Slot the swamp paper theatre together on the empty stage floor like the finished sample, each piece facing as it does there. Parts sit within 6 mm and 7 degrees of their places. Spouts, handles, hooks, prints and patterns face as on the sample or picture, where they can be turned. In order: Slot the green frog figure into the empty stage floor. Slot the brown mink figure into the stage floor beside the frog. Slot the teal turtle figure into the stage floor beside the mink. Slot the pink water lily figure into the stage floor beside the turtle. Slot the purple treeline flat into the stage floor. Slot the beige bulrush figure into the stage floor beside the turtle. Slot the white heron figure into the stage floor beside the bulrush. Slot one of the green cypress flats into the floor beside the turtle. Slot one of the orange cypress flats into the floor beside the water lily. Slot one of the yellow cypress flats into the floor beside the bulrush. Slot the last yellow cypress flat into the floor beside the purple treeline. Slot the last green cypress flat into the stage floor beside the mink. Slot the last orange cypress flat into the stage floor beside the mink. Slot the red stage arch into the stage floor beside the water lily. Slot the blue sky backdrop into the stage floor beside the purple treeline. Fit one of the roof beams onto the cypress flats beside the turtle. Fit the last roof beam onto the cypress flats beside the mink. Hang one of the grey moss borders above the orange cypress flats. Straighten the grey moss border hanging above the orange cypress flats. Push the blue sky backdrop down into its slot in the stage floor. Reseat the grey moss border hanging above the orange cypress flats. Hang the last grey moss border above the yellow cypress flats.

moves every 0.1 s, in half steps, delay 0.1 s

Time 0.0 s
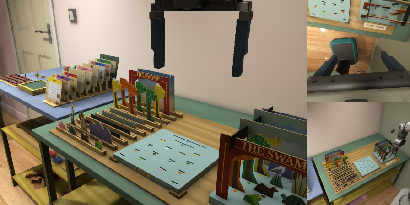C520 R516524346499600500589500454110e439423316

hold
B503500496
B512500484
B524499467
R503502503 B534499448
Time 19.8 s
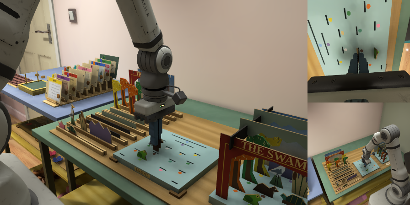C520 R500590411500600500433500426003e468453372

R500500497
hold
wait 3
R499504501
R499506501
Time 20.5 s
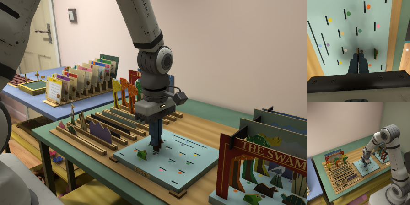C520 R500591411499600500433500426003e469453372

R500510500
R500510500
R500510500
R500510500
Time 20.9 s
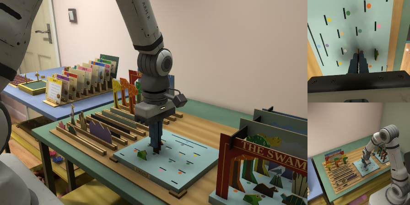C520 R500592411499600500433500426003e469454373

R500510500
R500510500
R500510500
R500508500
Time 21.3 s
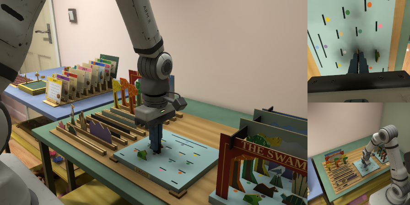C520 R500594411499600500433500426003e470455374

hold
hold
R500500500500500500513
hold
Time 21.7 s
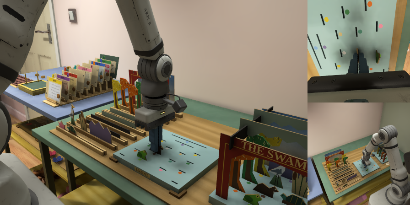C520 R500595411499600500433500426003e471456375

hold
hold
hold
hold
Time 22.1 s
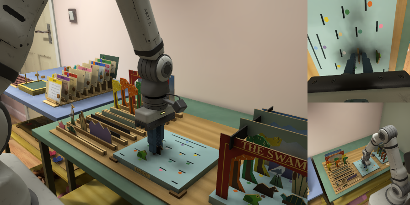C520 R500595411499600500433500426016e471456375

R500482500
R497462500
R485438502
R466428507
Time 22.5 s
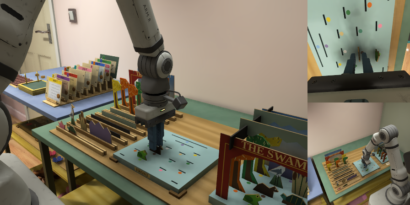C520 R500592411499600500433500426016e469454373

R432444519
R399470525
R376494531
R367504534
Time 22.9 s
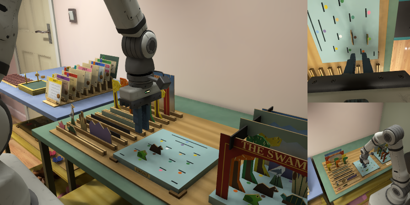C520 R488581415500600500433500426016e458448368

R363510536
R362514537
R363516536
R364518534
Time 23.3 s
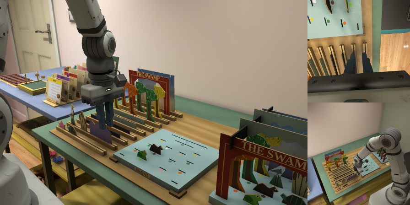C520 R465582421500600500433500426016e446447372

R370518534
R383518532
R412514523
R441510514
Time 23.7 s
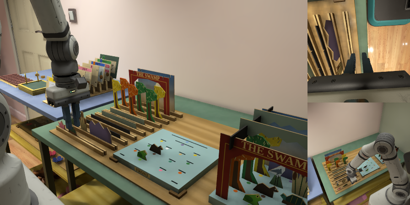C520 R436586428501600500433500426016e435449378

R471504509
hold
hold
hold
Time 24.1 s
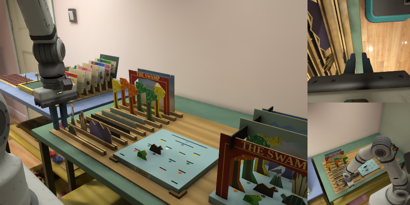C520 R428587431500600500433500426016e431450380

R504492514
R507482531
R513480552
R515490562
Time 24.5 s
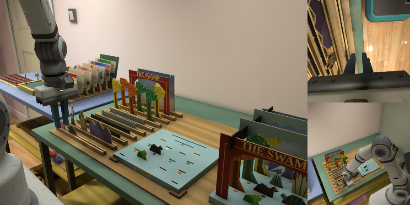C520 R429586433500600500433500426016e431451380

R513524552
R509556532
R502566513
R500552503
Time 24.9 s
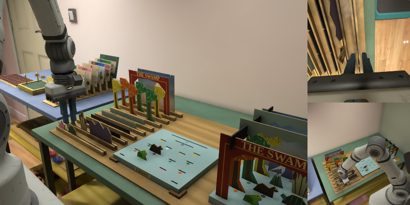C520 R432589443500600500433500426016e433456388

R500528500
hold
R500500500
R499498499500500500484
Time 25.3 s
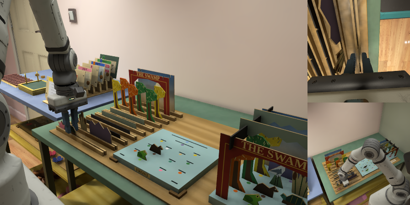C520 R432597444500600500433500426016e432460393

hold
R500500500
hold
hold
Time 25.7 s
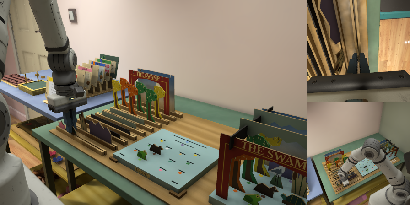C520 R432596444500600500433500426003e432459393

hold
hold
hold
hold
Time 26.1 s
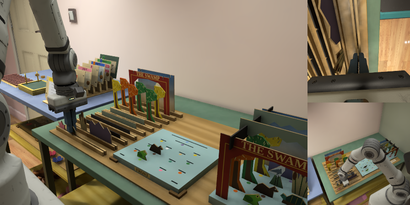C520 R432596444500600500433500426003e432460393

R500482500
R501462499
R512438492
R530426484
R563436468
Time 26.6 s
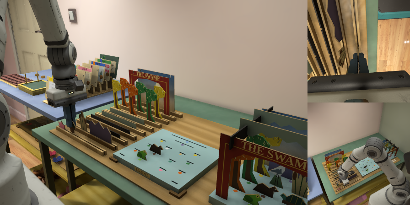C520 R432590443500600500433500426003e433456388

R592454454
R613472443
R620480438
R623488435
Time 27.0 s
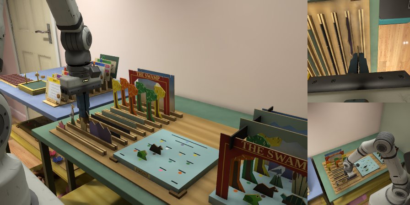C520 R449580435499600500433499426003e440449376

R624496437
R624504437
R624510437
R624514437
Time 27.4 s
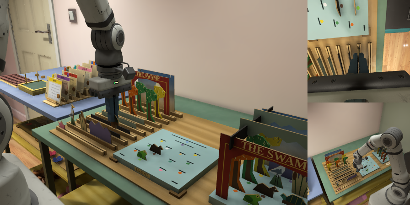C520 R473578422499600500433499426003e450446369

R624516437
R623518438
R614520441498500496500
R592528454
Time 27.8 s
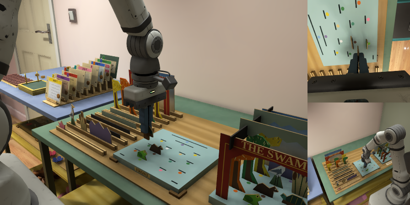C520 R497581409499600500433499426003e462448365

R563536468
R535538485
R514532494
R501520499
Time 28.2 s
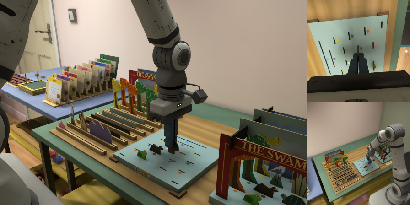C520 R511587402500600500433500426003e472452366

R500510500
hold
R500502500
hold
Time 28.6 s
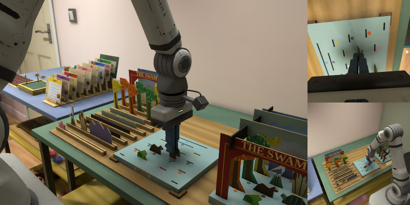C520 R511590402500600500433500426003e474453367

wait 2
R500502500
R497504500
R497508500
R499508499
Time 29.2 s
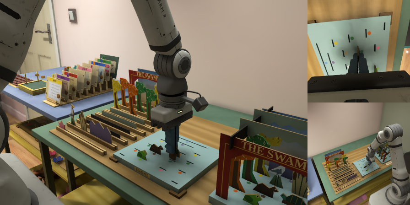C520 R511591402500600500433500426003e474454368

R500510500
R500510500
R500510500
R500500500
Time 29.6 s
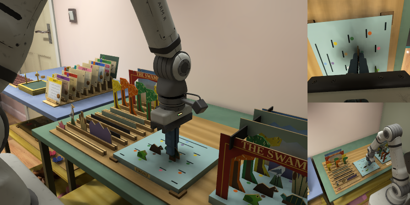C520 R511592402501600500433501426003e475454368

hold
R499500499
hold
hold
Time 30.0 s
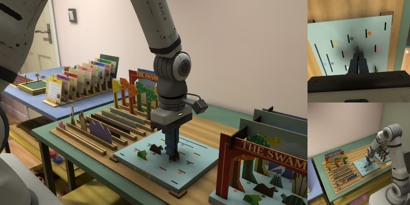C520 R511592402500600500433500426003e475455368

R500498500
hold
R500494500
R500490500
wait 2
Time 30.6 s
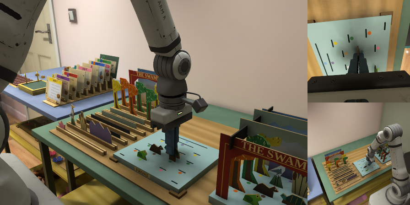C520 R511591402500600500433500426003e474454368

R499504499
R499508499
R500510500
R501510501
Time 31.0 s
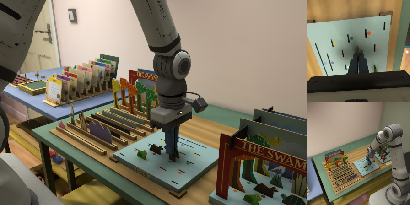C520 R511592402500600500433500426003e474454368

R500512500
R500500500
R497498497
hold
